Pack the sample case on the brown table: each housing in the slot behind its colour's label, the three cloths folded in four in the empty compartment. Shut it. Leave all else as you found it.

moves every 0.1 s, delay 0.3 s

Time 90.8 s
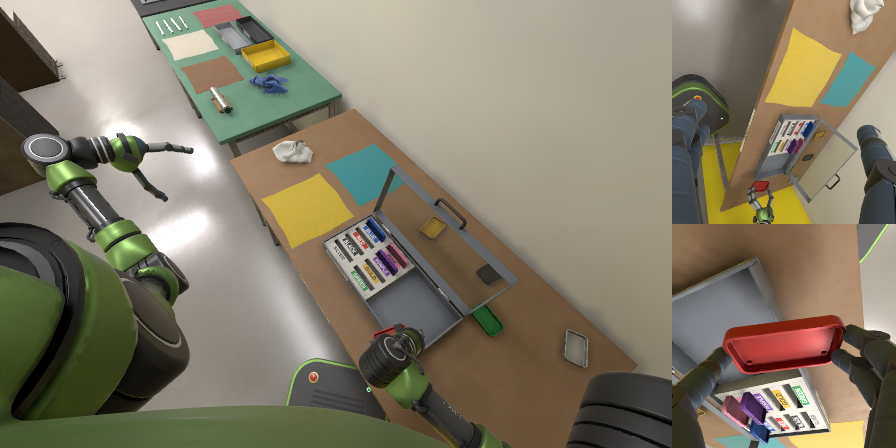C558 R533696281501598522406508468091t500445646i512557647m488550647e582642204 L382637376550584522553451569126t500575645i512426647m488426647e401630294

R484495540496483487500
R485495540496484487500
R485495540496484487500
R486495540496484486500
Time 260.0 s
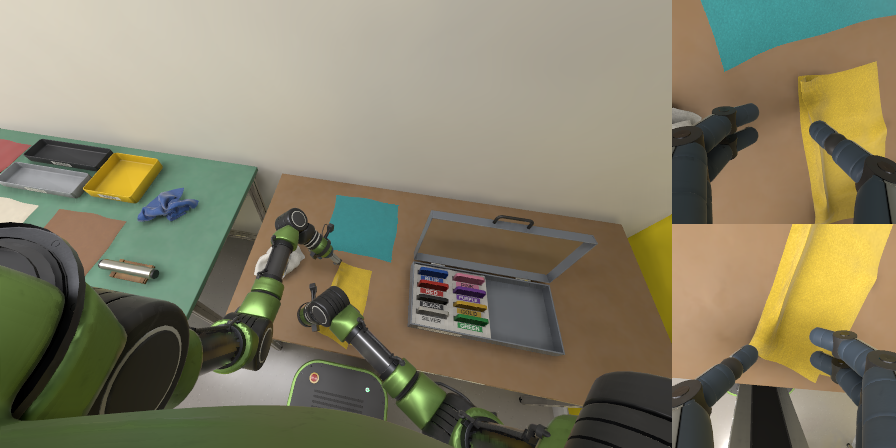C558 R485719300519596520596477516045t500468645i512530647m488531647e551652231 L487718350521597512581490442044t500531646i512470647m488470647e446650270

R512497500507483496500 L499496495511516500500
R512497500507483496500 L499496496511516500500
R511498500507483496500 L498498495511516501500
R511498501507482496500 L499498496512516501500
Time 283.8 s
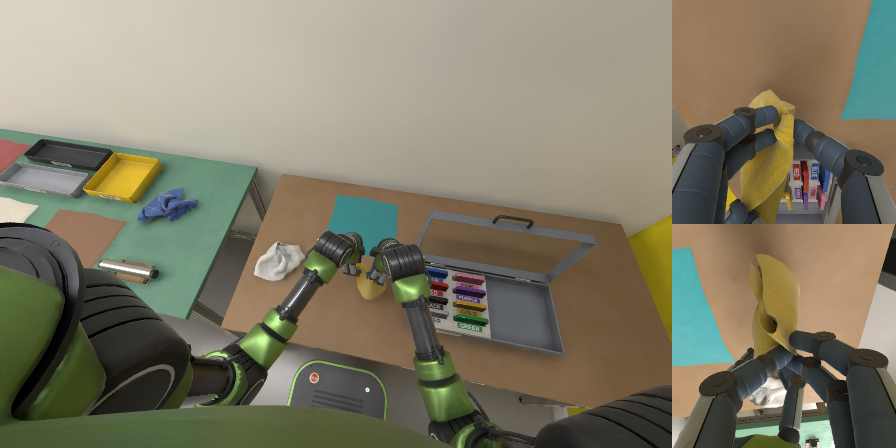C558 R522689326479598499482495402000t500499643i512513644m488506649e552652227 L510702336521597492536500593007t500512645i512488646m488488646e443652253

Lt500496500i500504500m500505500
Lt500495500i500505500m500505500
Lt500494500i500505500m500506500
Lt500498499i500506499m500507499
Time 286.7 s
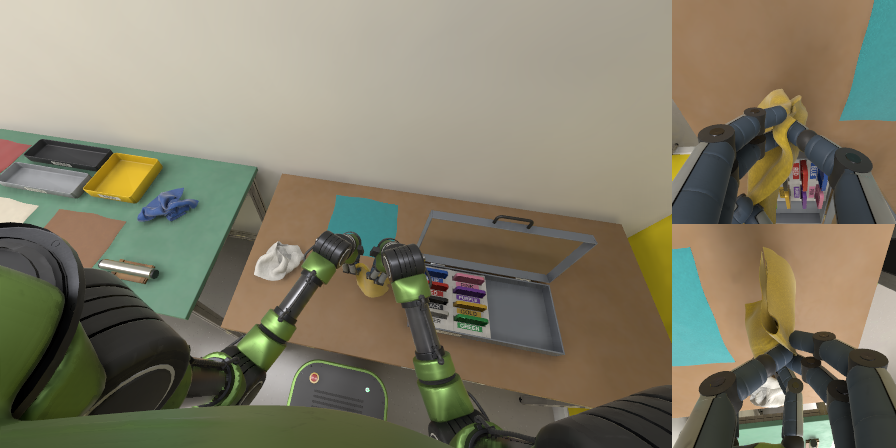C558 R522689326479598499482495402000t500499643i512513644m488506649e552652227 L509700335521597492534500594000t500506646i512494647m488494648e442652252

L492486493499495501500
L492486493499495500500
L493486493498495500500
L494487493498496501500
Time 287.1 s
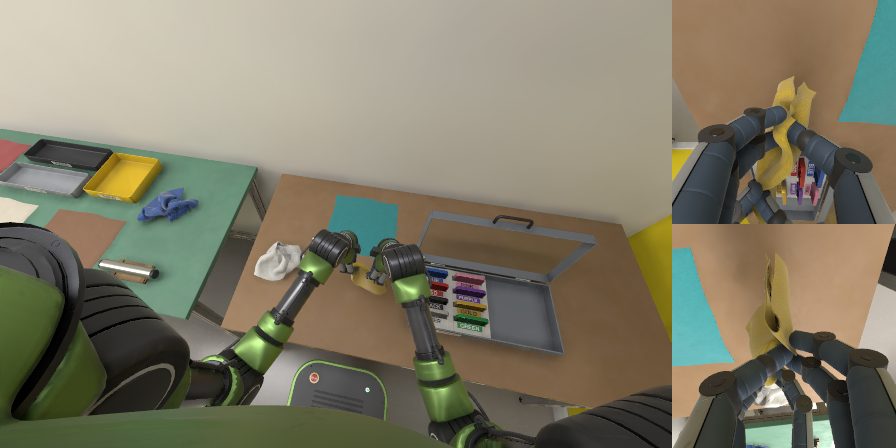C558 R522689326479598499482495402000t500499643i512513644m488506649e552652227 L506696333521597492528502596000t500506646i512494647m488494648e441652250

L495487494499496501500
L496489494499497501500
Rt500512493i500496498m500481490 L496491495499497500500
Rt500515492i500494498m500478489 L497494497
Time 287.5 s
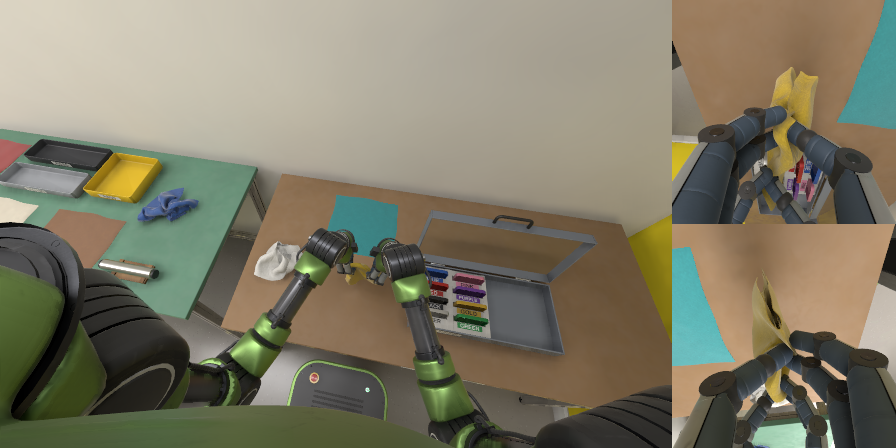C558 R522689326478598499482495402000t500499643i512513644m488506649e552652227 L504692331521597491523504597000t500506646i512494647m488494648e440652249

Rt500517490i500492497m500476487
Rt500519488i500490496m500474486
Rt500522486i500488495m500472484
Rt500523484i500487494m500471483
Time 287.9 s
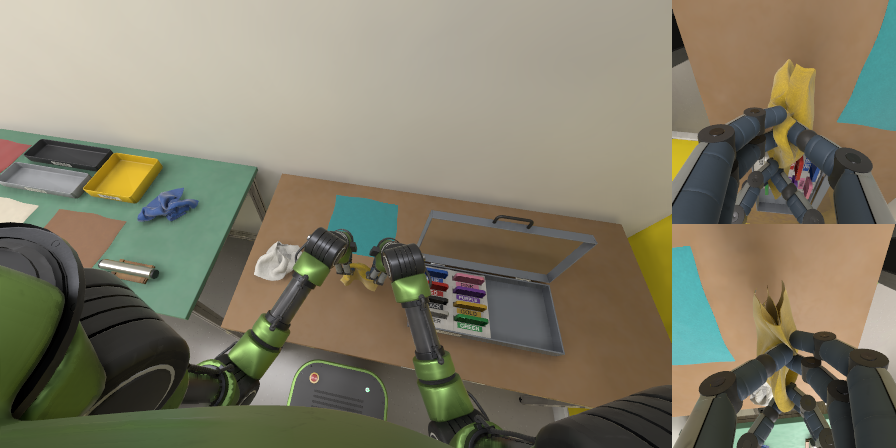C558 R522689326478598499482495402000t500499643i512513644m488506649e552652227 L503689330521597491520505598000t500506646i512494647m488494648e440652248

hold
Rt500523485
hold
hold
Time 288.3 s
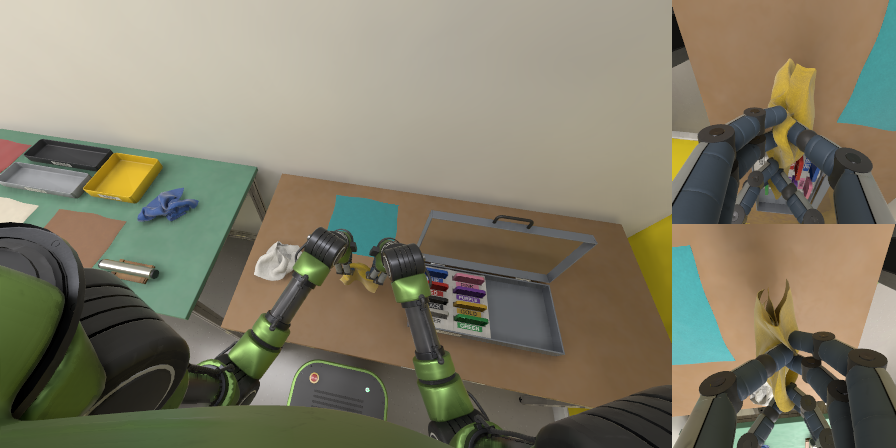C558 R522689326478598499482495402000t500499643i512512644m488506649e552652227 L503689330521597491520505598000t500506646i512494647m488494648e440652248

hold
hold
hold
hold
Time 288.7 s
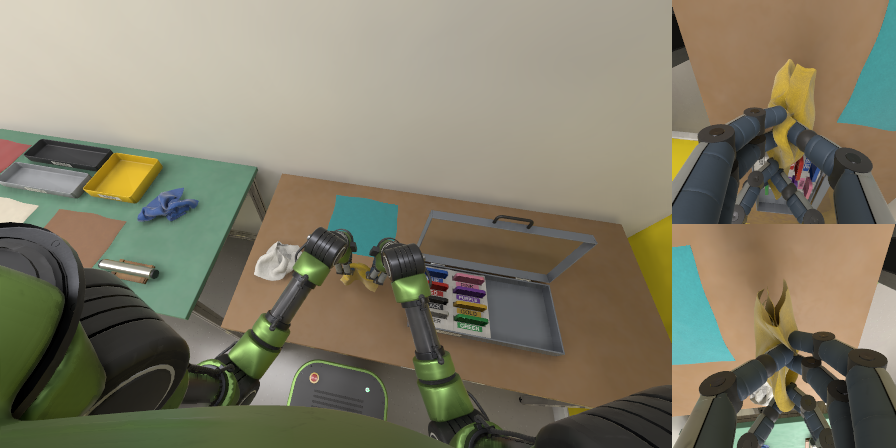C558 R522689326478598499482495402000t500499643i512512644m488506649e552652227 L503689330521597491520505598000t500506646i512494647m488494648e440652248

R501497498 L500495499
R500494499 L500492499
R500491499 L500489499
R499490499 L500488500
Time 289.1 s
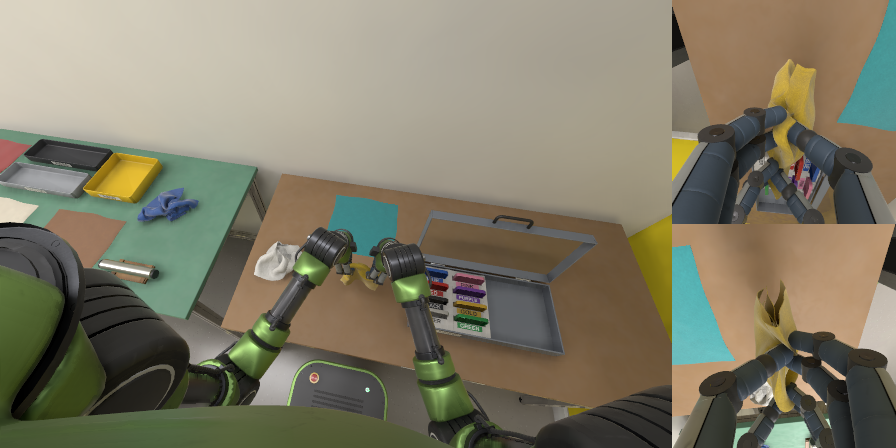C558 R522689326478598499482495402000t500499643i512512644m488506649e552652227 L503689330521597491520505598000t500506646i512494647m488494648e440652248

R500490499 L500489500
R500492499 L500491500
L500494499
hold
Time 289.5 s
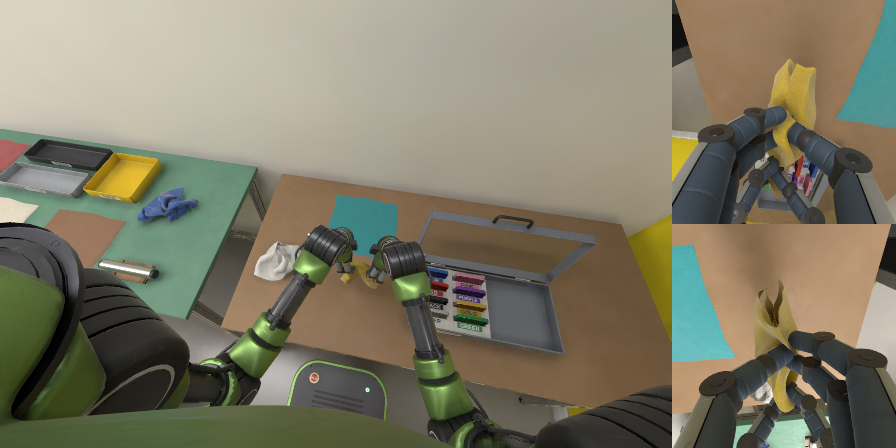C558 R521686326478598499482495402000t500499643i512512644m488506649e552652228 L503686330521597491520505598000t500506645i512494647m488494648e440652249

R501499498
hold
hold
hold
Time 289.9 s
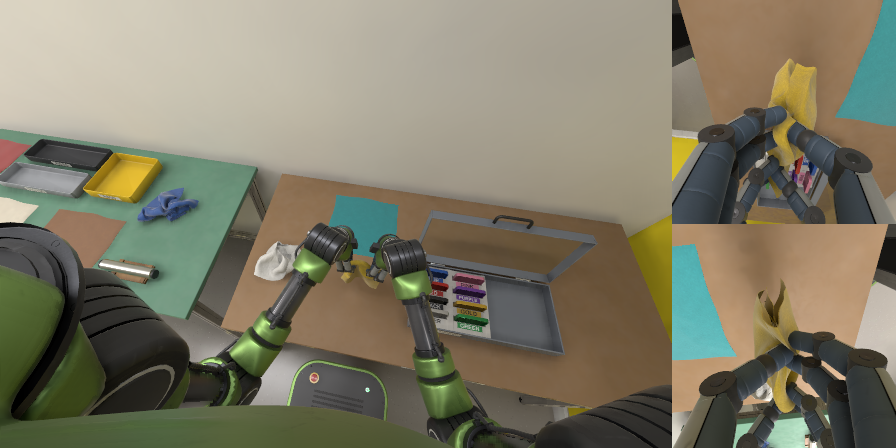C558 R521684326478598499482495402000t500499643i512512644m488506649e551652228 L503684330521597491520505598000t500506645i512494647m488494648e441652249

R500500499 B500498500
B500492500
B501485500
B502478500
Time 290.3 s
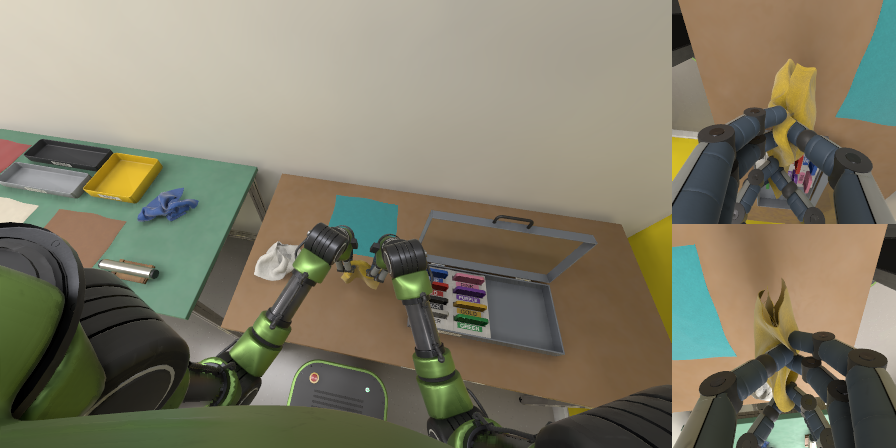C558 R521684326478598499482495402000t500499643i512512644m488506649e551652228 L504684330521597491520505598000t500506645i512494647m488494648e441652249

B502471500
B502464500
B503459500
B503454500
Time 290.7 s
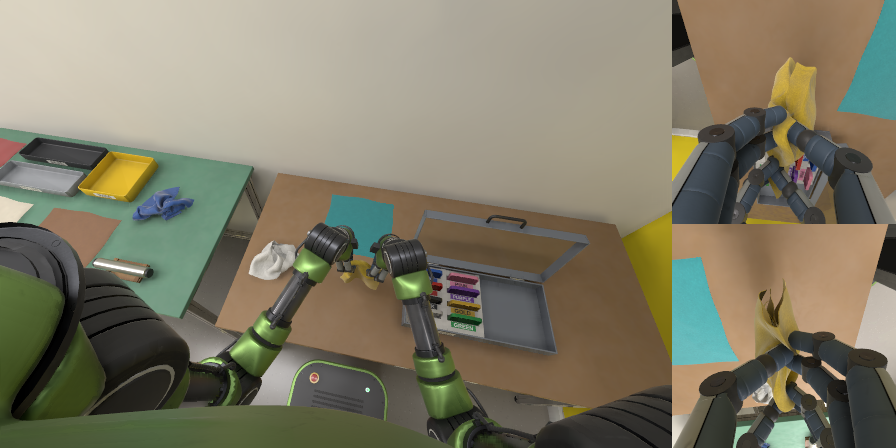C558 R522684326479598499482495402000t500499643i512512644m488506649e551652228 L504684330521597491520505598000t500506645i512494647m488494648e441652249

B503449500
B503444500
B504441499
B504438499
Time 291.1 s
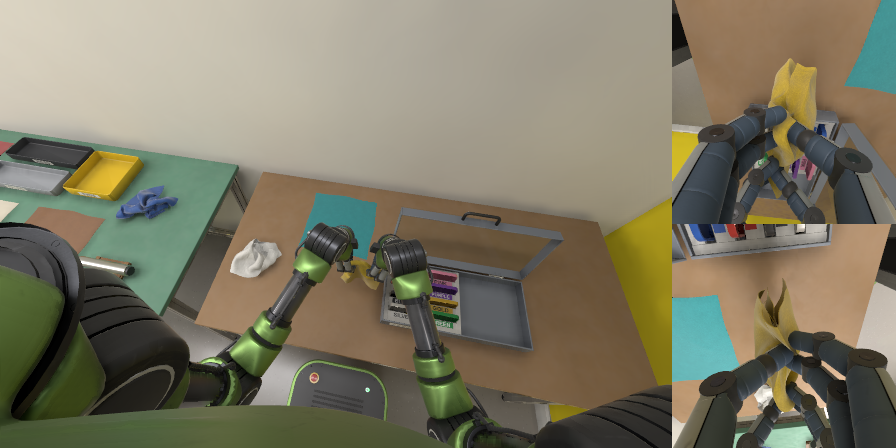C558 R522684326479598499482495402000t500499643i512512644m488506649e549652229 L504684330521597491520505598000t500506645i512494647m488494648e438652250

B504436500
B504434500
B505433500
B505433500
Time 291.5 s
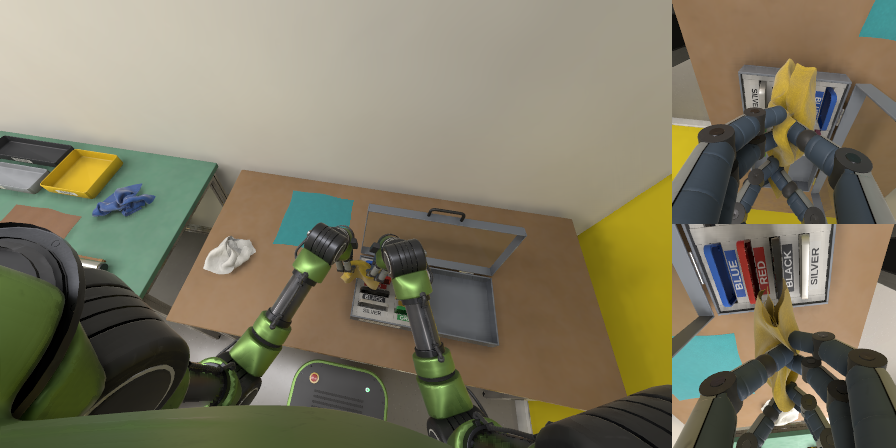C558 R522684326479598499482495402000t500499643i512512644m488506649e548652229 L504684330521597491520505598000t500506645i512494647m488494648e437652250

B504434500
B504436500
B504438500
B504441499
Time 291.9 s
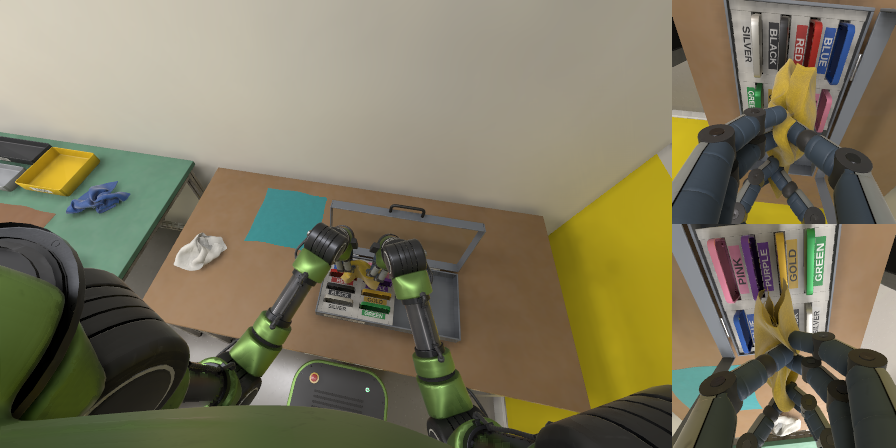C558 R521684326478598499482495402000t500499643i512512644m488506649e551652228 L503684330521597491520505598000t500506645i512494647m488494648e440652249

B503444499
B503449500
B503454500
B503459500
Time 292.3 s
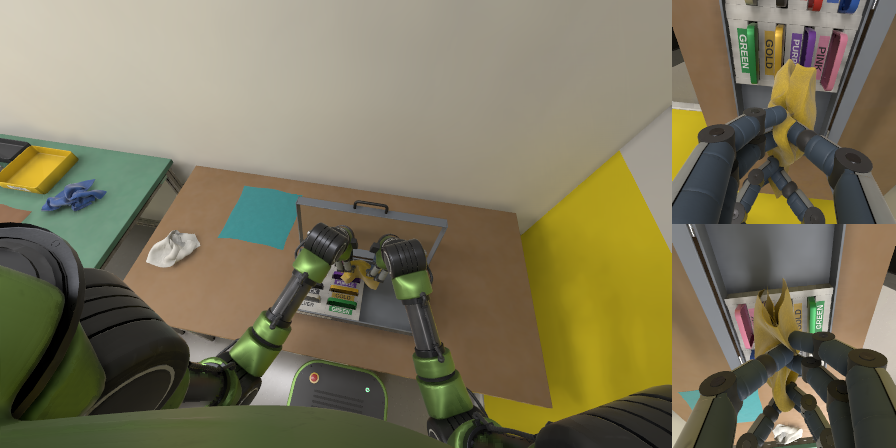C558 R521684326478598499482495402000t500499643i512512644m488506649e548652229 L503684330521597491520505598000t500506645i512494647m488494648e437652250

B503464500
B502471500
B501478500
B501485500
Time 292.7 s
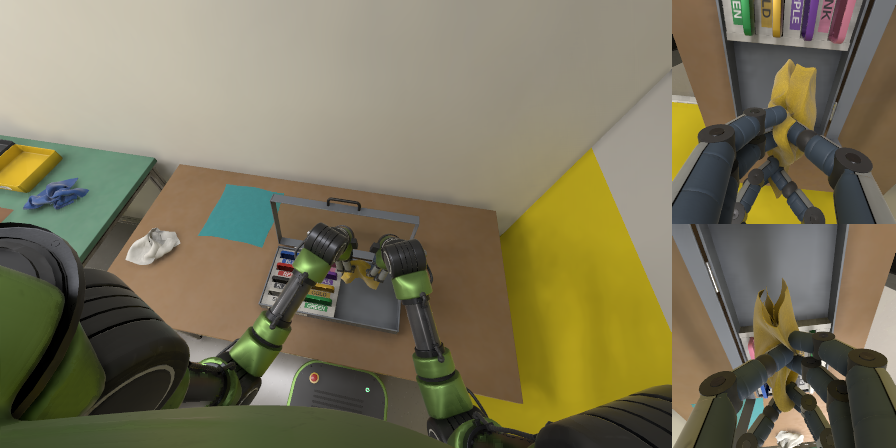C558 R521684326478598499482495402000t500499643i512512644m488506649e548652229 L503684330521597491520505598000t500506645i512494647m488494648e438652250

B501492500
hold
hold
hold
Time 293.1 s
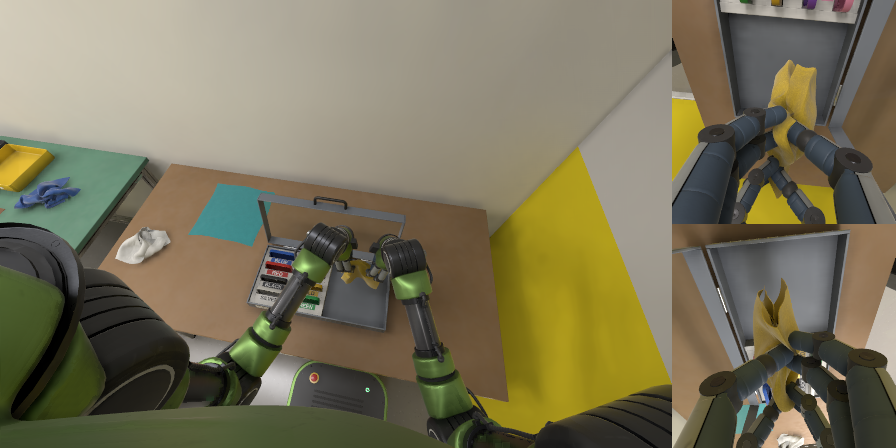C558 R521684326478598499482495402000t500499643i512512644m488506649e550652229 L503684330521597491520505598000t500506645i512494647m488494648e439652249

hold
hold
hold
hold
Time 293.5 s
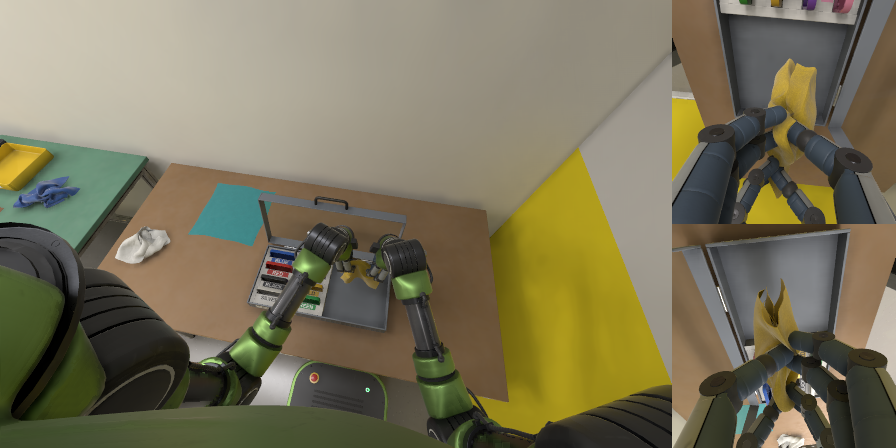C558 R522684326479598499482495402000t500499643i512512644m488506649e552652228 L504684330521597491520505598000t500506645i512494647m488494648e441652249

hold
R499499499
L499500499
R500501501501500500500 L500501500501500500500
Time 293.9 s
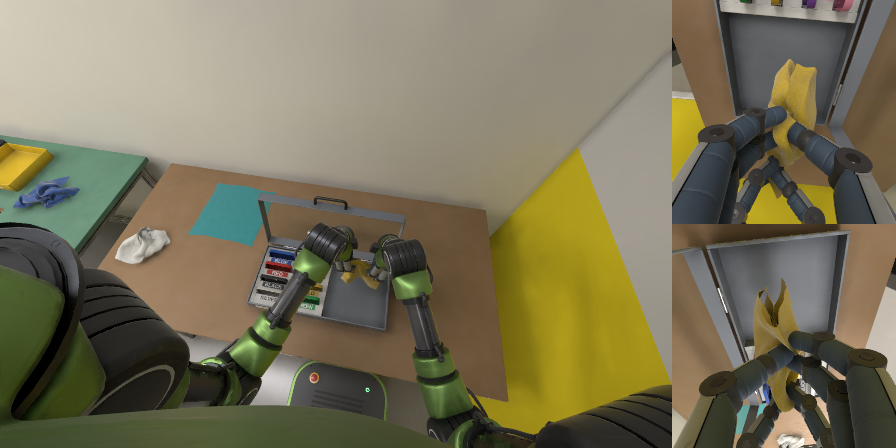C558 R521684326478598499482495402000t500499643i512512644m488506649e551652228 L503684330521597491520505598000t500506645i512494647m488494648e440652249

R501503502502500500500 L500502502
R501506505503500499500t500522485 L501504505503500499500
R501507507504500499500 L501506508504500499500
R501509510505500499500 L501509510505500499500
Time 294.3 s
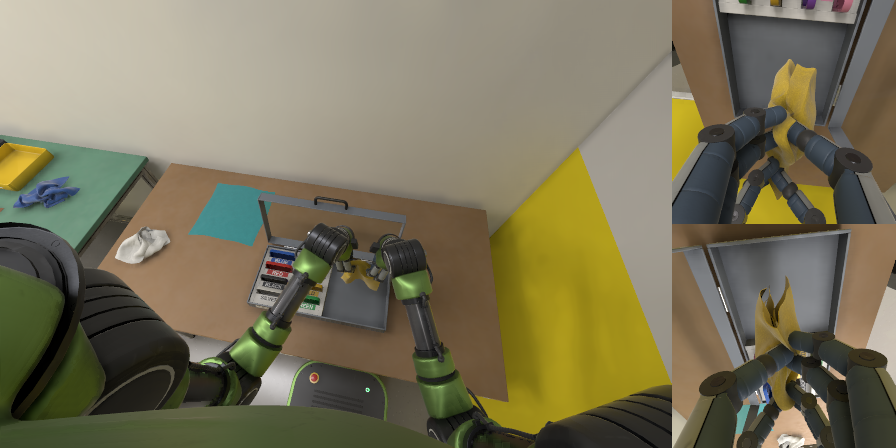C558 R521684326478598500482496402000t500499643i512512644m488506649e551652228 L504685330521597491520504598000t500506645i512494647m488494648e441652249

R502511511506500499500 L501510511506500499500
R502511512506500499500 L501511512507500499500
R502512512506500499500 L501511512507500499500
R502511512506500499500 L501511512506500498500
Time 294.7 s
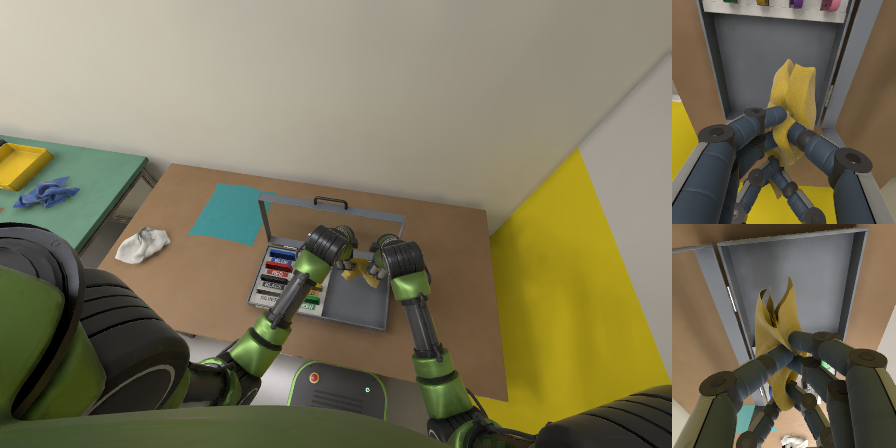C558 R522687329479598505482501402000t500499643i512512644m488506649e551652228 L504687333522598496521500598000t500506645i512494647m488494648e440652249

R502512512506500498500 L501511512506500498500
R502511512507500498500 L501511512507500498500
R502512512507500499500 L501511512507500499500
R502511512507500499500 L501511512507499499500
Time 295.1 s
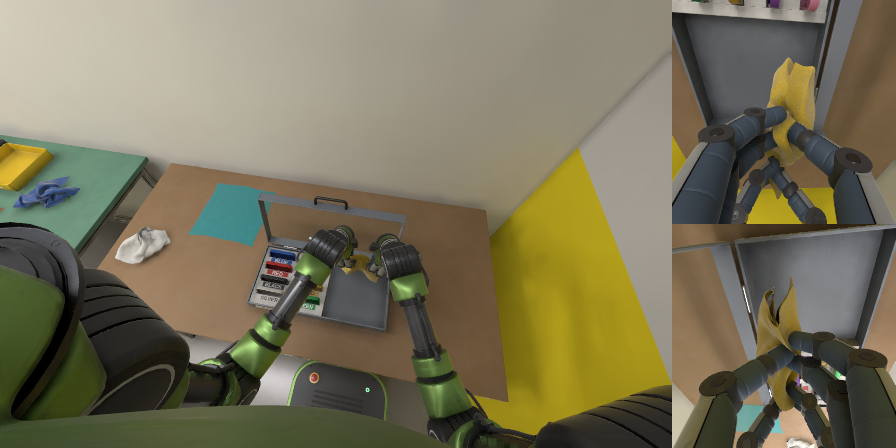C558 R522691334480597511482508402000t500499643i512512644m488506649e551652228 L505692338523597503521492597000t500506645i512494647m488494648e440652249

R503512512506500499500 L502511512506499499500
R503511512506500498500 L502511512506500498500
R502512512506500499500 L502511512506500498500
R502512510506500499500 L501511510506500498500
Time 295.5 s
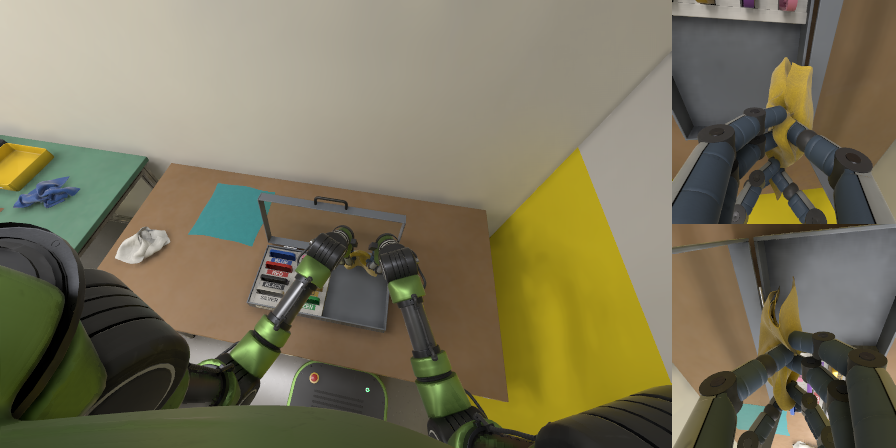C558 R523696339482596519482516403000t500499643i512512644m488506649e551652228 L505696343524596511520484597000t500506645i512494647m488494648e440652248

R501512508506500499500 L500511507506500499500
R500512502505500499500 L499511501505500499500
R499512496 L499511495
R499512491 L498511490
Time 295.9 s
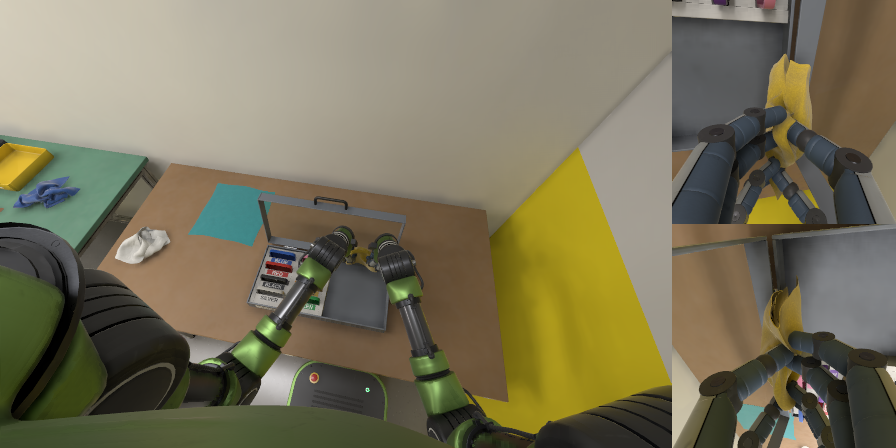C558 R524701344483595527483524404000t500499643i512512644m488506649e551652228 L506701348526595518520476595000t500506645i512494647m488494648e440652249

R498512489 L497512488
R498513487 L497512486
R498513486 L497512487
R498513486 L497512486
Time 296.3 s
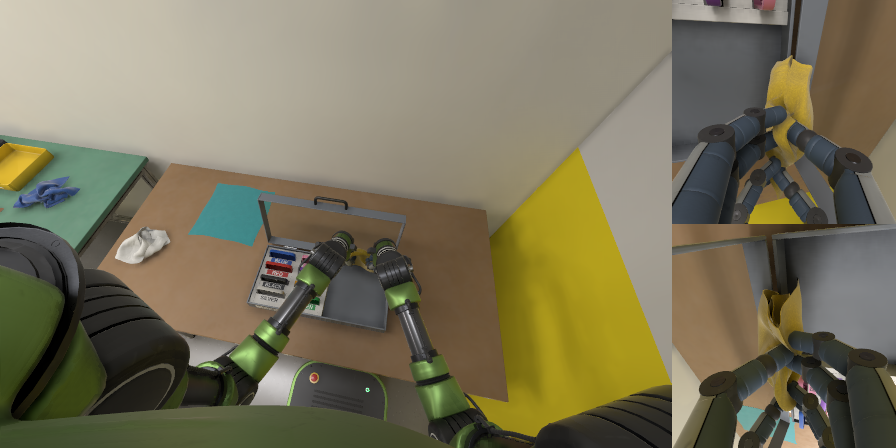C558 R524704343483594529483526405000t500500643i512512644m488506649e552652227 L506705346527594521520474594000t500506645i512494647m488494648e439652247

R498513486 L497512486
R498513486 L497512486
R498513486 L497512486
R498512486 L497512486
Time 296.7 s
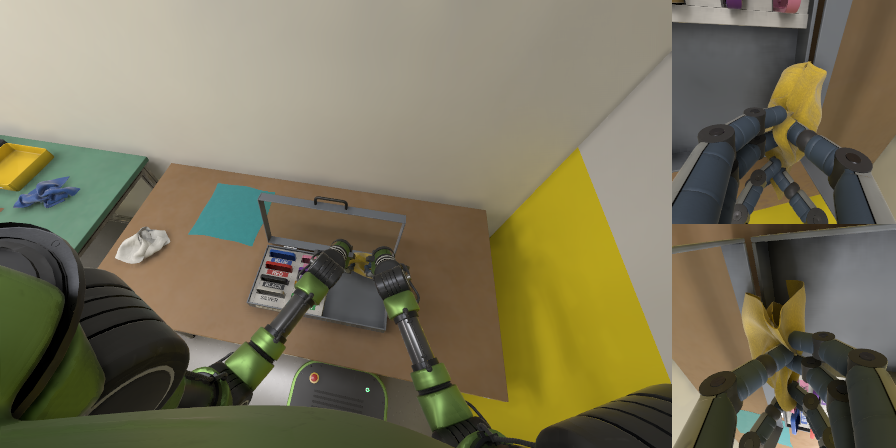C558 R523709339484594529483526405000t500499643i512512644m488506649e553652223 L505709342527594521520473594000t500506645i512494647m488494648e437651244

R498513486 L497512486
R498513486 L497512486
R498513486 L497512486
R498512486 L497512486
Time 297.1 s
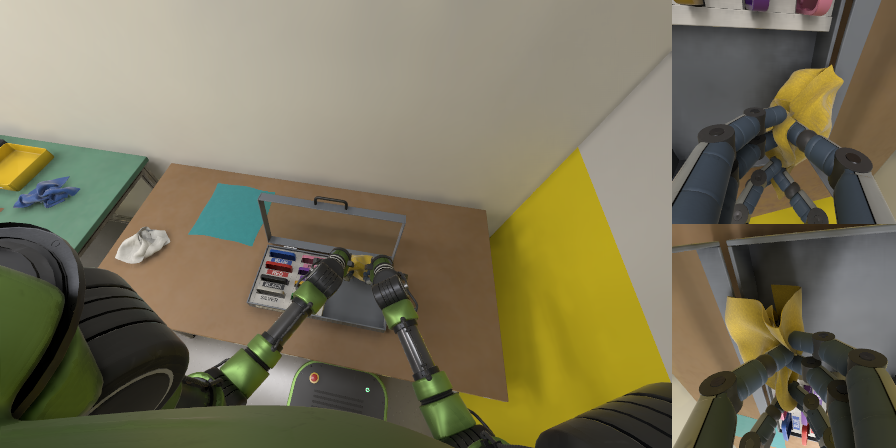C558 R522714334483594529483526405000t500499643i512512644m488506649e554651220 L504714337527594521520473594000t500506645i512494647m488494648e435651242

R498513486 L497512486
R498513486 L497512486
R497513486 L497512486
R497513486 L497512486
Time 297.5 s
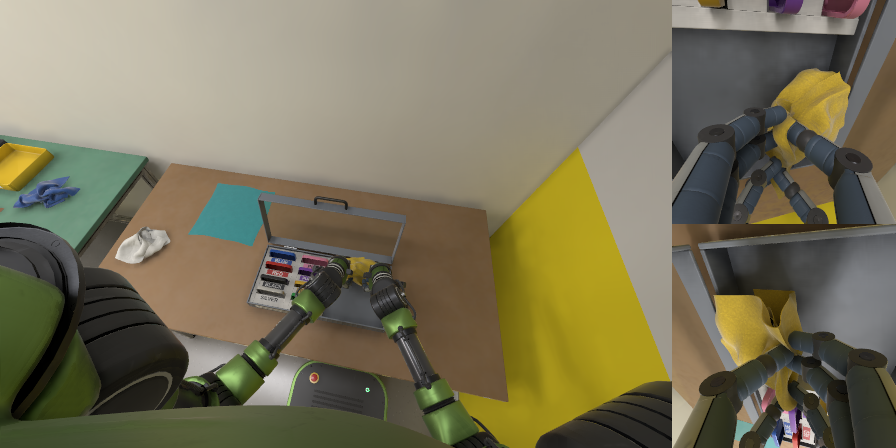C558 R521718330483594529483526405000t500500643i512512644m488506649e555651218 L503718333527594521520473594000t500506645i512494647m488494648e432651240

R498513486 L497512486
R498513486 L497512486
R498513487 L497512486
R498513487 L497512486
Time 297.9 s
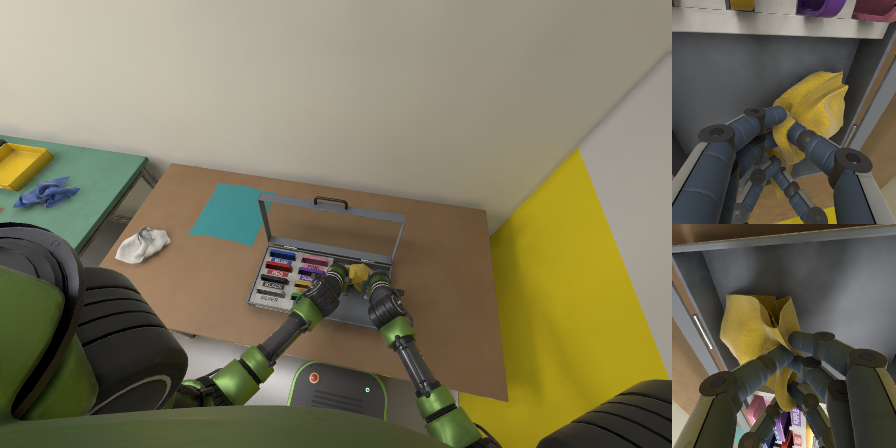C558 R520723325484594529483526405000t500500643i512512644m488506649e557650215 L502723328527594521520473594000t500506645i512494647m488494648e430650238

R498513486 L497512486
R498513486 L497512486
R498513486 L497512487
R498512487 L497511487
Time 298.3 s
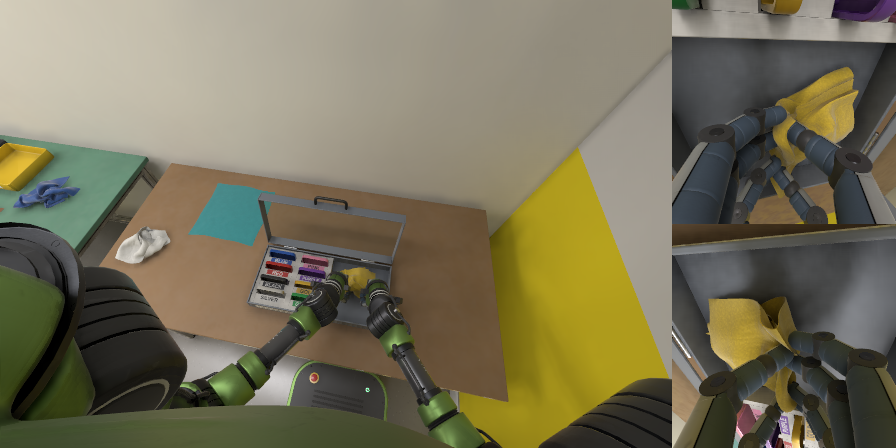C558 R519728320484594529483526405000t500499643i512512644m488506649e558650214 L502728324527594521520473594000t500506645i512494647m488494648e428650237

R498510489 L497510489
R499508492 L497507491
R499506494 L498505493
R500504496 L499503495
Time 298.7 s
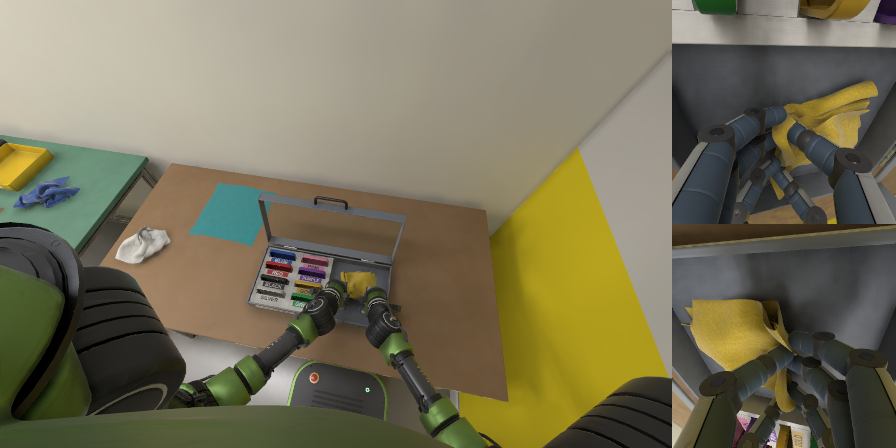C558 R519732316484594529483526405000t500499643i512512644m488506649e560649212 L501732319527594521520473594000t500506645i512494647m488494648e426649236

hold
hold
R500500499 L499500499
hold
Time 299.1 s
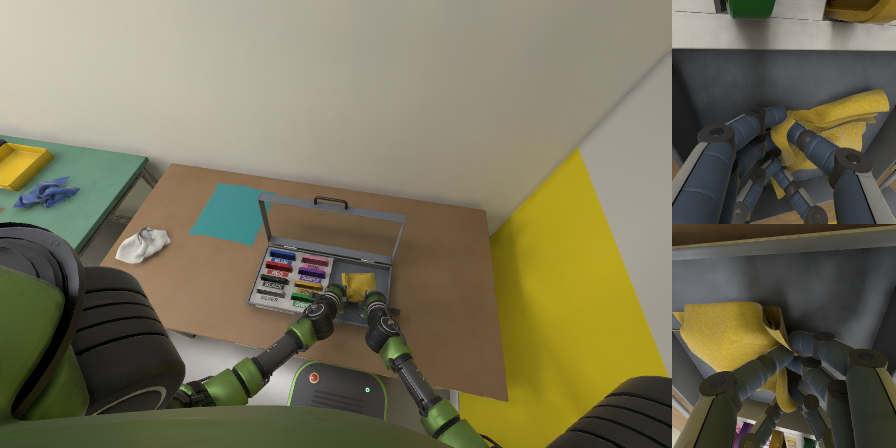C558 R518734314483594529483526405000t500499643i512512644m488506649e561649212 L501734317527594521520473594000t500506645i512494647m488494648e425649236

Rm500472484
Rt500516490i500491497m500478488 Lt500477486i500518490m500520489
Rt500499498i500498500m500495495 Lt500494495i500504496m500504495
Rt500485502i500504502m500509497 Lt500510499i500491499m500491498
Rt500481503i500506503m500513498 Lt500514501i500488500m500488499
Rt500480504m500514499 Lt500515502i500488501m500487500
Rt500491501m500507500 Lt500508501i500493501m500493501
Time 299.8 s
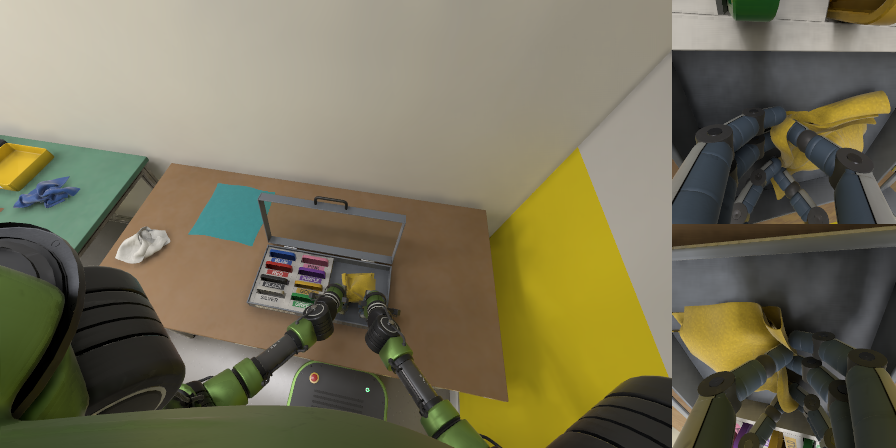C558 R518734314484594529483526405000t500498642i512512644m488506648e561649212 L500734317527594521520473594000t500506644i512493646m488493647e425649236

Rt500498500i500501500 Lt500502500i500498500m500498500
Ri500501500 Lt500499500
R499499498497501500500i500498500 L499499498496500501500i500501500m500501500
R499499495492501501500t500504499i500496499m500497500 L499499495492500502500
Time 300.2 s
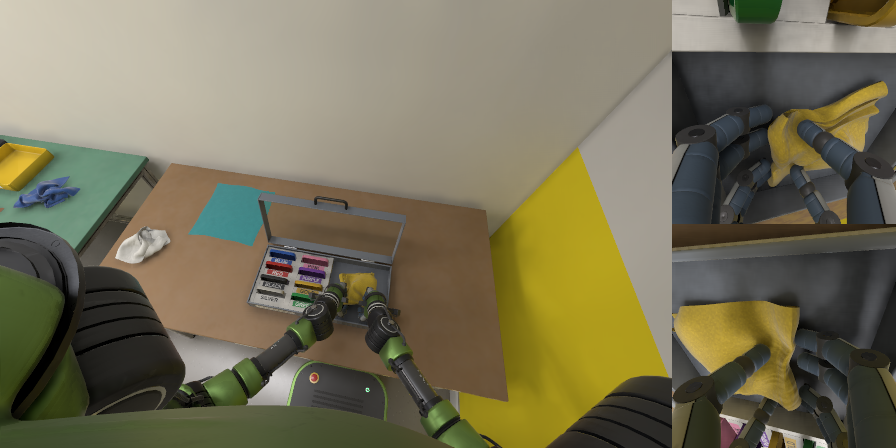C558 R518734314484594529483526405021t500479645i512517647m488519646e561649212 L500734317527594521520473594022t500521646i512481647m488481647e425649236

R498499492487500502500t500507498i500493498m500495499 L498498493487500503500
R498498491484500503500 L498498491484500503500
R497497491482500504500t500498501i500504501m500501501 L498497491482500503500
R498496492482500504500m500503501 L499496491482500503500
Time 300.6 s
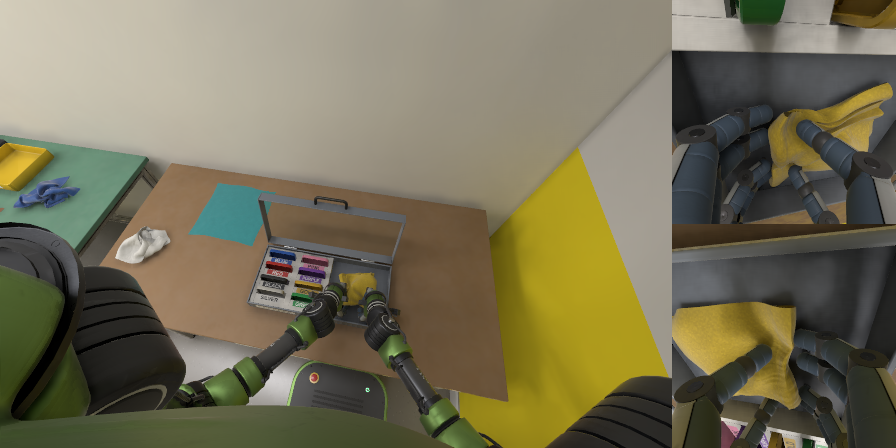C558 R518734313483596524482521404017t500482645i512515646m488517646e561649212 L500734316525596515520479596021t500519646i512482647m488482647e426649236

R498493493486499503500 L500493493487501502500
R498489494 L499489494493501501500
R498484495 L499485495
R499481495t500499500 L499481495
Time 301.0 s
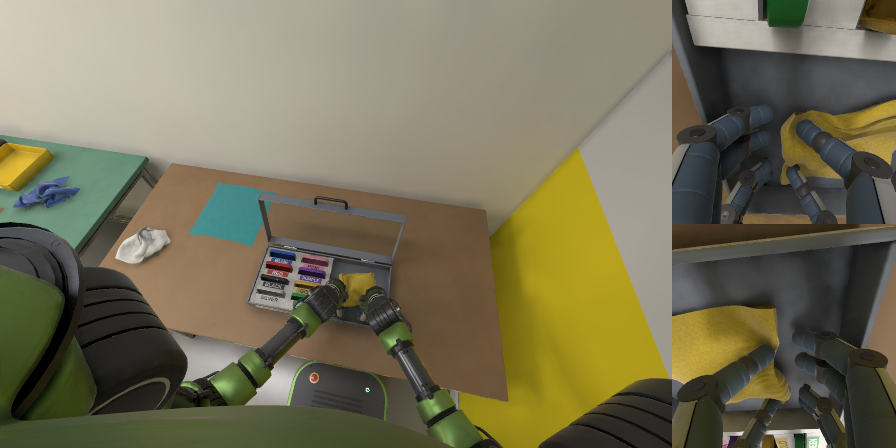C558 R517733309479598502481498402018t500482645i512517647m488517647e557650215 L499733313522597493520502598020t500519646i512482647m488482647e430650238

R499479496 L499480495
R499479497 L499479496
R499479498 L500478498
R500479498 L500478498
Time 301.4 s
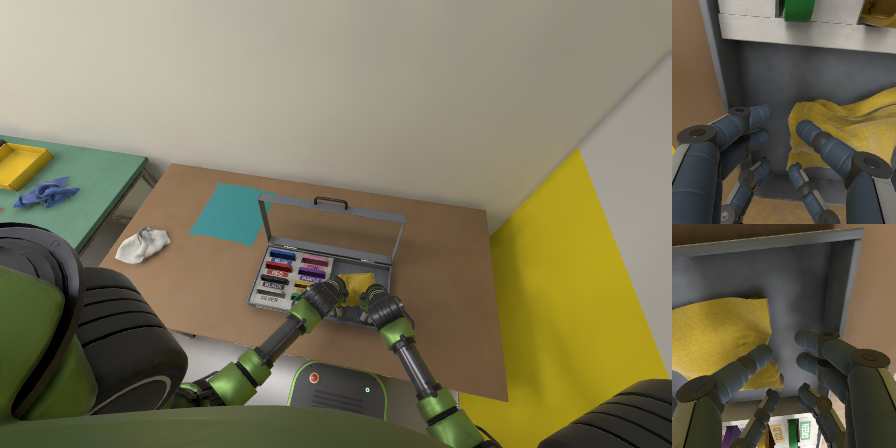C558 R517728308478598499482495402019t500481645i512518647m488518647e558650214 L499728311521597491521504598020t500519646i512482647m488482647e429650236

R500479498 L500478498
R500478498 L499479498
R499478498 L499479498
R499479498 L499479499
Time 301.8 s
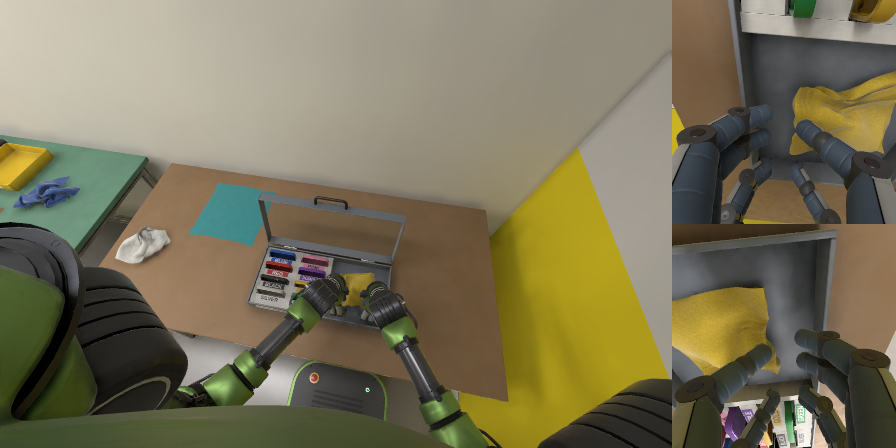C558 R517720307478598499482495402020t500481645i512518647m488518647e559650212 L499720311521597491521504598020t500519646i512482647m488482647e427649235

R499481499 L500480499
R500482499 L500482499
R500484499 L500485499
R500486499 L500486499
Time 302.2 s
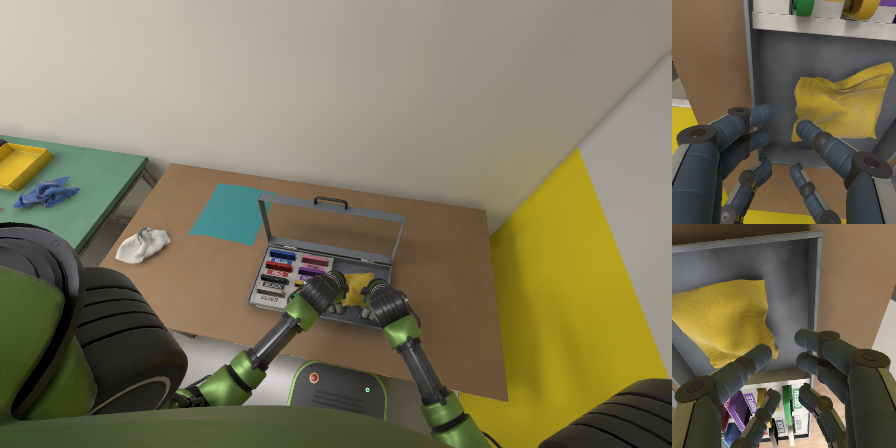C558 R517712307479598499482495402020t500481645i512518647m488518647e559649211 L499712310521597491521504598020t500519646i512482647m488482647e426649234

R500491499 L500490499
hold
hold
hold
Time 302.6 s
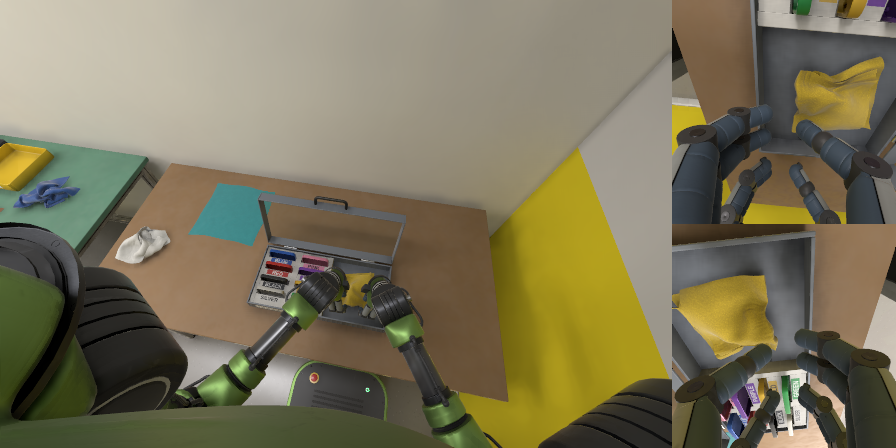C558 R517707307478598499482495402020t500481645i512518647m488518647e560649211 L499707310521597491521504598020t500519646i512482647m488482647e426649233

hold
hold
hold
R500500500
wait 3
R501499499 L500502504500500502500
R503498498 L499504510501499503500
R505498498 L499507515502499504500
R506497498 L499509517502500504500
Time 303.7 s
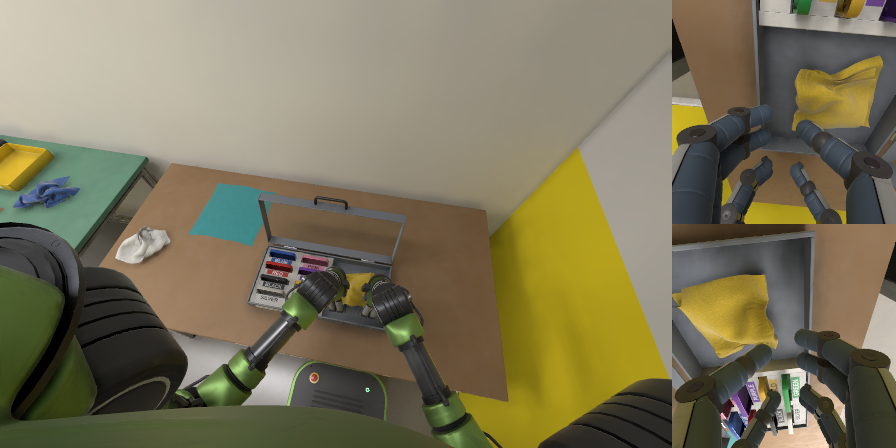C558 R517707307478598499482495402020t500481645i512518647m488518647e559649211 L499706310521597491521504598020t500519646i512482647m488482647e426649233

R507497498 L499510518502500505500
R508496497 L500512519503500506500
R508496497 L500514519503499507500
R509496497 L500516519504499507500
